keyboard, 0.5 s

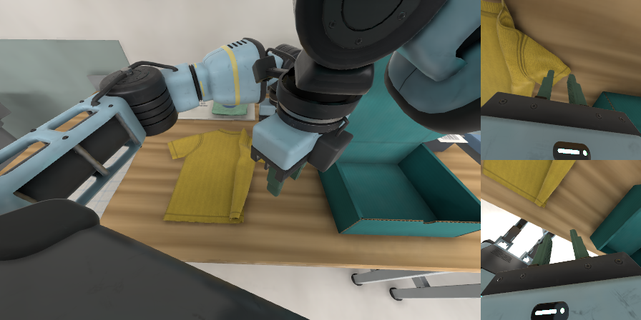R 69 217 144, 0 100 1, 76 -1 65, 36. L 107 353 383, 0 100 -9, 100 -1 -7, 27. Base. Head 20 50. Camera 400, 0 77 64, 100 0 0

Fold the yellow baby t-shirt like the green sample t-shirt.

L> d8 f23 k1
